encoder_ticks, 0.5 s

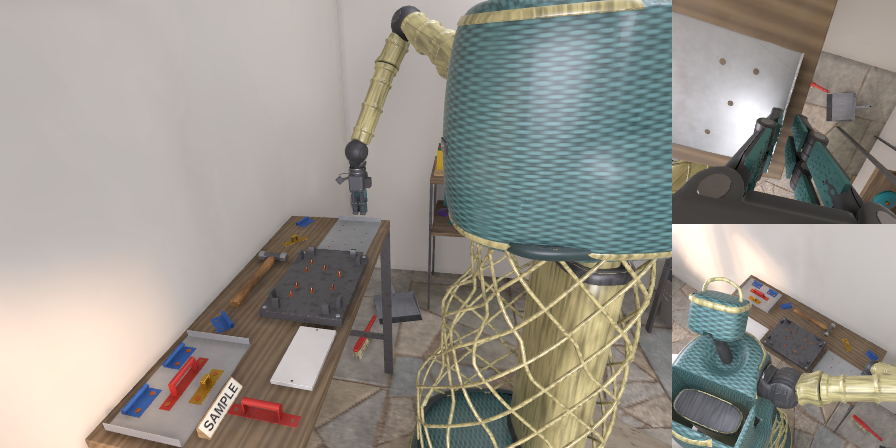R joints 148 66 -23 123 -105 -32 59, 407 -559 52, 0 0 -100, -27 -96 0, 15. Torso joints 796. Base. Camera 383 908 664, 8 -91 -41, -100 -5 -8
3735,2798,1790,3448,853,1680,2721,15,796,0,0,2048

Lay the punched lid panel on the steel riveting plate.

3662,2849,1862,3421,810,1654,2729,15,803,0,0,2048
